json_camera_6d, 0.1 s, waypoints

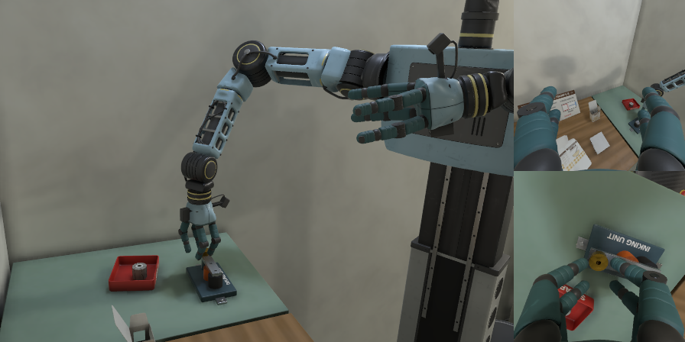R -148 201 1150, -4 95 30, 67 25 -70, 29, tips 18 -23 131, 19 23 131, -19 23 131, -19 -23 131. L 151 -83 647, -97 14 19, 14 -32 94, 112, tips 19 66 131, 19 -66 131, -19 -66 131, -19 66 131. Camera 620, 4 -95 -30
{"right": {"position": [-0.148, 0.201, 1.150], "rotation": [0.742, -0.170, 0.648, 0.669, 0.246, -0.701], "gripper": 0.029, "thumb": [0.018, -0.023, 0.131], "index": [0.019, 0.023, 0.131], "middle": [-0.019, 0.023, 0.131], "ring": [-0.019, -0.023, 0.131]}, "left": {"position": [0.151, -0.083, 0.647], "rotation": [-0.190, -0.938, -0.291, 0.142, -0.319, 0.937], "gripper": 0.112, "thumb": [0.019, 0.066, 0.131], "index": [0.019, -0.066, 0.131], "middle": [-0.019, -0.066, 0.131], "ring": [-0.019, 0.066, 0.131]}}

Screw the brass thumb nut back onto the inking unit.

{"right": {"position": [-0.137, 0.204, 1.145], "rotation": [0.199, -0.282, 0.939, 0.979, 0.093, -0.179], "gripper": 0.028, "thumb": [0.018, -0.023, 0.131], "index": [0.019, 0.023, 0.131], "middle": [-0.019, 0.022, 0.131], "ring": [-0.019, -0.022, 0.131]}, "left": {"position": [0.151, -0.083, 0.646], "rotation": [-0.190, -0.938, -0.290, 0.145, -0.319, 0.937], "gripper": 0.112, "thumb": [0.019, 0.066, 0.131], "index": [0.019, -0.066, 0.131], "middle": [-0.019, -0.066, 0.131], "ring": [-0.019, 0.066, 0.131]}}
